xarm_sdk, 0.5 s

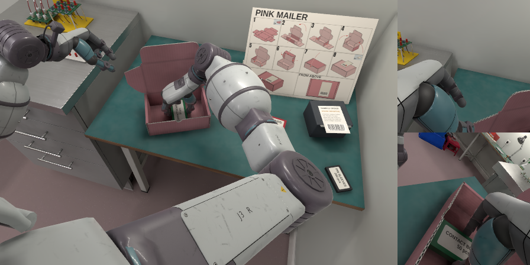R 668 -170 32, 13 5 -99, -36 93 0, 33, tips 21 20 153, 22 91 155, 9 56 78. L 661 33 227, 23 -58 -78, -93 -37 0, 17, tips 22 -32 153, 23 -84 155, 9 -54 93. Base. Camera 103 -372 740, 56 12 -82, 21 -98 0
right.set_servo_cartesian([667.8, -170.3, 31.7, 179.9, 8.1, -159.0])
right.set_gripper_position(237)
right.move_thumb(21.0, 19.8, 153.3)
right.move_index(21.8, 90.6, 155.0)
right.move_middle(8.7, 56.2, 78.4)
left.set_servo_cartesian([660.9, 32.8, 227.3, 179.9, -38.8, -68.3])
left.set_gripper_position(119)
left.move_thumb(21.6, -32.3, 153.0)
left.move_index(22.8, -84.1, 154.8)
left.move_middle(8.6, -54.5, 93.1)
base.move(0.0, 0.0, 0.0)

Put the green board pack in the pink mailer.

right.set_servo_cartesian([668.2, -170.1, 22.4, 180.0, 8.2, -159.0])
right.set_gripper_position(130)
right.move_thumb(21.0, 23.7, 152.3)
right.move_index(22.8, 85.5, 154.0)
right.move_middle(8.7, 56.2, 78.3)
left.set_servo_cartesian([660.8, 32.9, 227.1, 179.9, -38.8, -68.3])
left.set_gripper_position(117)
left.move_thumb(21.4, -32.1, 153.0)
left.move_index(22.9, -83.9, 154.7)
left.move_middle(8.8, -54.4, 93.4)
